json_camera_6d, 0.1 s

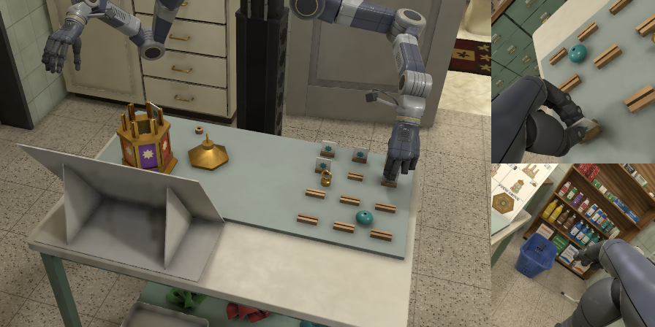R -535 -287 1642, -11 96 25, -23 21 -95, 96, tips 15 -12 123, 21 106 124, 4 106 125, -13 107 122, -28 104 102. L 384 26 1439, 0 78 62, 29 -60 75, 0, tips 16 -41 124, 24 -53 125, 8 -53 125, -10 -40 65, -21 -39 58. Base. Camera 1813, 1 -78 -63
{"right": {"position": [-0.535, -0.287, 1.642], "rotation": [0.966, 0.165, -0.199, -0.232, 0.214, -0.949], "gripper": 0.096, "thumb": [0.015, -0.012, 0.123], "index": [0.021, 0.106, 0.124], "middle": [0.004, 0.106, 0.125], "ring": [-0.013, 0.107, 0.122], "little": [-0.028, 0.104, 0.102]}, "left": {"position": [0.384, 0.026, 1.439], "rotation": [-0.957, -0.182, 0.225, 0.290, -0.596, 0.749], "gripper": 0.000, "thumb": [0.016, -0.041, 0.124], "index": [0.024, -0.053, 0.125], "middle": [0.008, -0.053, 0.125], "ring": [-0.010, -0.040, 0.065], "little": [-0.021, -0.039, 0.058]}, "base": [0.000, 0.000, 0.000]}

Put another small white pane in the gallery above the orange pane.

{"right": {"position": [-0.535, -0.288, 1.642], "rotation": [0.966, 0.164, -0.200, -0.233, 0.214, -0.949], "gripper": 0.096, "thumb": [0.015, -0.012, 0.123], "index": [0.021, 0.106, 0.124], "middle": [0.004, 0.106, 0.125], "ring": [-0.013, 0.107, 0.122], "little": [-0.028, 0.104, 0.102]}, "left": {"position": [0.384, 0.025, 1.439], "rotation": [-0.957, -0.182, 0.225, 0.289, -0.596, 0.749], "gripper": 0.000, "thumb": [0.023, -0.086, 0.091], "index": [0.018, -0.030, 0.112], "middle": [0.004, -0.030, 0.109], "ring": [-0.010, -0.040, 0.062], "little": [-0.020, -0.040, 0.056]}, "base": [0.000, 0.000, 0.000]}
